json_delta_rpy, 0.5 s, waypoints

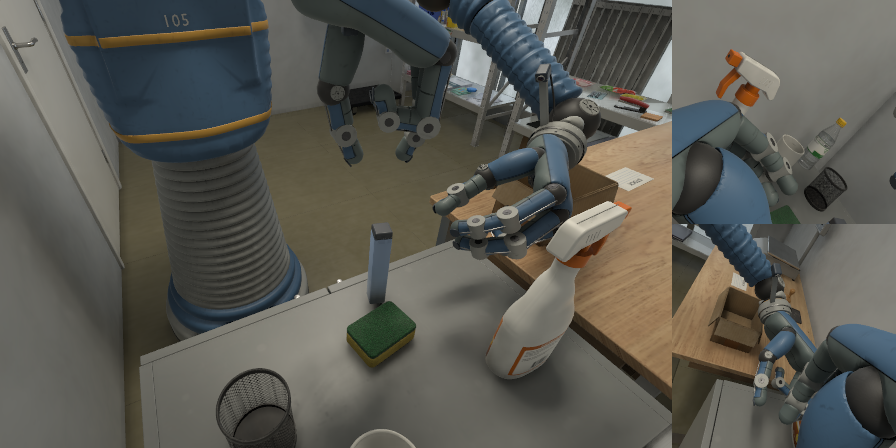R 772 165 287, 0 1 -100, 34 94 1, 24, tips 27 40 198, 28 110 200, 11 69 118, -18 64 107. L 827 282 163, -27 -89 -38, -96 29 0, 43, tips 27 -40 198, 42 -109 200, 11 -110 199, -18 -64 106. Camera 1137 -79 497, -71 34 -62, 44 90 -1

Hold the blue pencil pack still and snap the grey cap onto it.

{"right": {"position": {"x": -1.8, "y": 1.3, "z": 0.8}, "rotation": {"roll": 0.5, "pitch": 0.2, "yaw": 0.1}, "thumb": {"thumb_x": 0.2, "thumb_y": -0.2, "thumb_z": 0.0}, "index": {"index_x": -0.2, "index_y": -0.6, "index_z": -0.1}, "middle": {"middle_x": -0.1, "middle_y": 1.6, "middle_z": 1.0}, "ring": {"ring_x": 0.0, "ring_y": 0.1, "ring_z": -0.8}}, "left": {"position": {"x": -0.5, "y": 0.2, "z": 0.0}, "rotation": {"roll": 0.1, "pitch": -0.1, "yaw": -0.4}, "thumb": {"thumb_x": -0.3, "thumb_y": 0.2, "thumb_z": 0.0}, "middle": {"middle_x": -0.1, "middle_y": 0.9, "middle_z": -0.1}, "ring": {"ring_x": -0.1, "ring_y": -0.1, "ring_z": -0.4}}}
